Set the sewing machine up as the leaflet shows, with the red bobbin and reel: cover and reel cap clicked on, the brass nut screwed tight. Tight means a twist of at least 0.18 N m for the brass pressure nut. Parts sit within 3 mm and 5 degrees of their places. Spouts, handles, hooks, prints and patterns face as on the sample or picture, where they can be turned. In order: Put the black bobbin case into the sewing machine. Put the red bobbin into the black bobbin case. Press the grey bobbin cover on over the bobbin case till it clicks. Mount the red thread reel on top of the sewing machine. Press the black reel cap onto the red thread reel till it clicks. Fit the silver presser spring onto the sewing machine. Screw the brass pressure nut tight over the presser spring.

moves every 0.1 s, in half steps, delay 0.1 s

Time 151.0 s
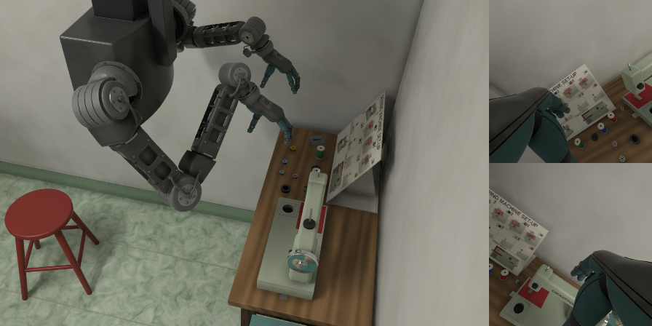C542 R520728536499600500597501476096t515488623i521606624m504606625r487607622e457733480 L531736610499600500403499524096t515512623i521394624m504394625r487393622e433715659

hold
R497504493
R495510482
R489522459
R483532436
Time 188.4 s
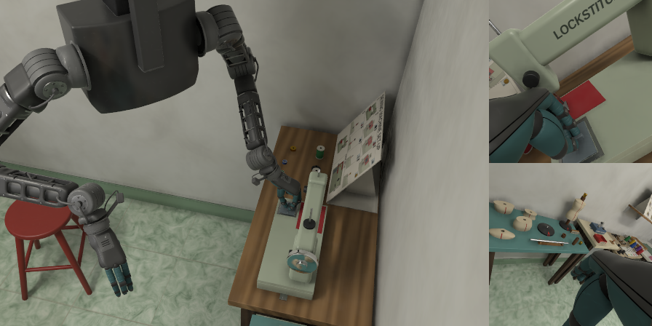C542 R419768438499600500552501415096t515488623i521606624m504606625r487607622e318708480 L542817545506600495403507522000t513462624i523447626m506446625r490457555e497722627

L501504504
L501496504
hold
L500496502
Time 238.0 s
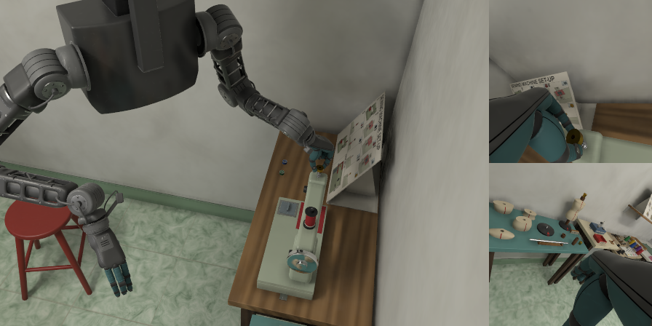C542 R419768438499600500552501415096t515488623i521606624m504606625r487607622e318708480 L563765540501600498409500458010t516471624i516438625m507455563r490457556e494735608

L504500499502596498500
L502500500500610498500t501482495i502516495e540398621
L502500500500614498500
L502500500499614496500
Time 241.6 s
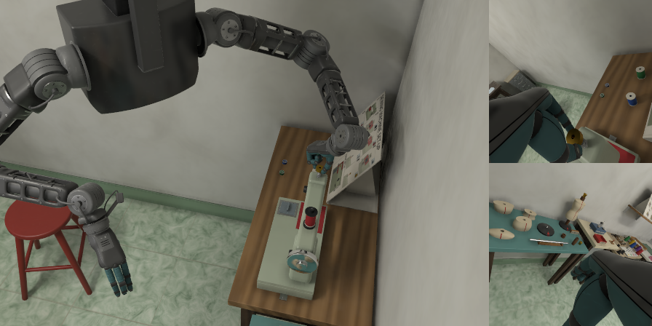C542 R419768438499600500552501415096t515488623i521606624m504606625r487607622e318708480 L563765540501600498568498427010t516471624i515438626m507455563r490457556e554692600

Lt500503500i500499500
Lt500504500i500497500
L500502498t499508500i500491499m500500502r500501502
Lt499505500m500503504r500502506
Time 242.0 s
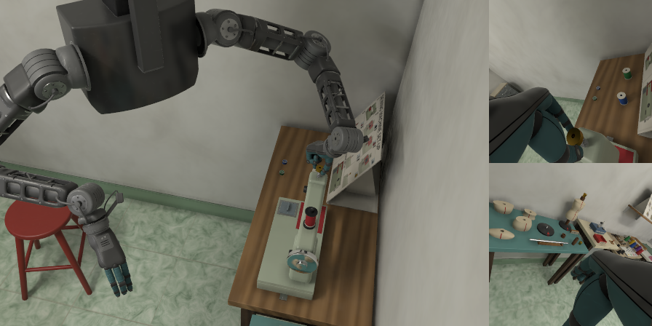C542 R419768438499600500552501415096t515488623i521606624m504606625r487607622e318708480 L562766540500600498557499418014t516474624i515435626m507455563r490457556e554692599

Lt500502500i500495500m500502508r500503507
Lt500499500i500499500m499501507r500501506
Li500501500m499499506r500500504
hold
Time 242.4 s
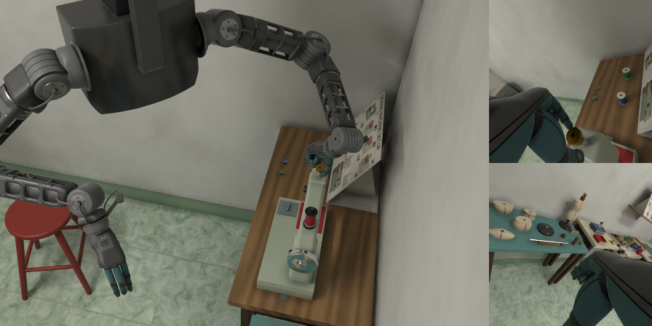C542 R419768438499600500552501415096t515488623i521606624m504606625r487607622e318708480 L562766539500600498557498418021t515479624i515428626m507458570r490460563e554692599

hold
Lm500499501
hold
Lm500500501r500501501e492514503
L500500502500498500500m500500501e487524504
L501500504500482500500e484524511
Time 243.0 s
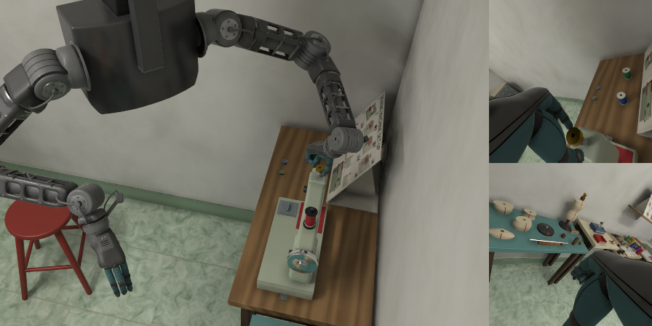C542 R419768438499600500552501415096t515488623i521606624m504606625r487607622e318708480 L563766539500600498557498418021t515478625i515428625m506456574r490460566e554693599

L503498506500458500500
L503498506500424502500
L502498502498400502500
L500500500498386502500
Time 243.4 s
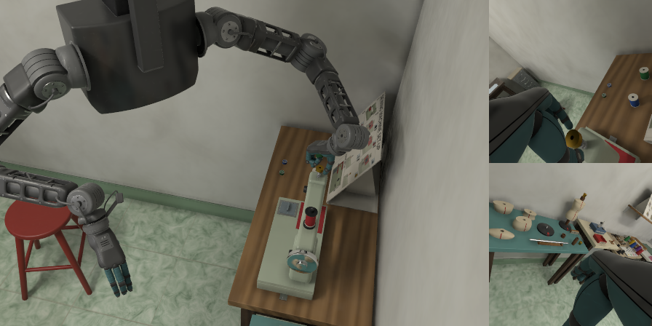C542 R419768438499600500552501415096t515488623i521606624m504606625r487607622e318708480 L563765540501600498577498436021t515478625i515428625m506457574r490460566e552696602

L500500498498388502500
L502500500499402504500
L502500498498418502500
L500500498498428502500e490456545
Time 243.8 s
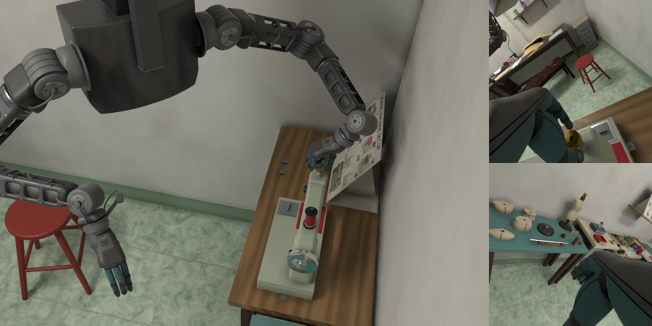C542 R419768438499600500552501415096t515488623i521606624m504606625r487607622e318708480 L563766540501600499600499505021t515478625i515428625m506457574r490460566e550688612

L497500496498426502500e465502553
L498502498498420502500e435546565
L500502502498414502500
L502502502498404502500
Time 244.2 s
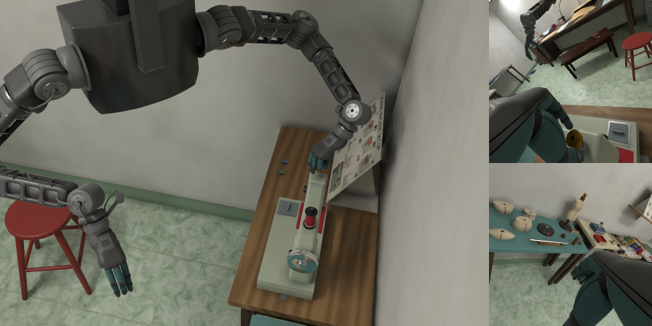C542 R419768438499600500552501415096t515488623i521606624m504606625r487607622e318708480 L563766539500600499584500555021t515478625i515428625m506457574r490460566e544687622

L504500501498392502500
L500500502498388502500e401538559
L500500500498390502500e380568542
L502500498498392502500e378582520
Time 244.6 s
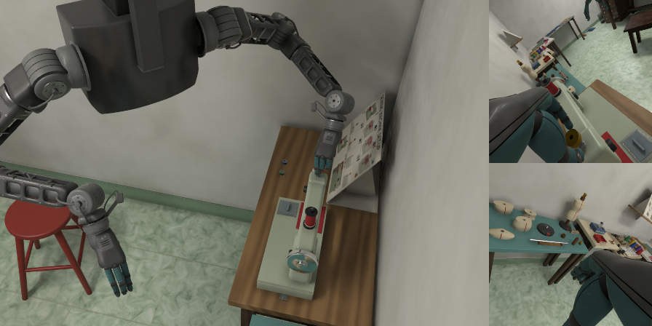C542 R419768438499600500552501415096t515488623i521606624m504606625r487607622e318708480 L563766540500600499528501596021t515478625i515428625m506457574r490460566e527695635

L499500496498392502500
L500500498498392502500e384586478
L500500498498392502500
L498502498498388502500
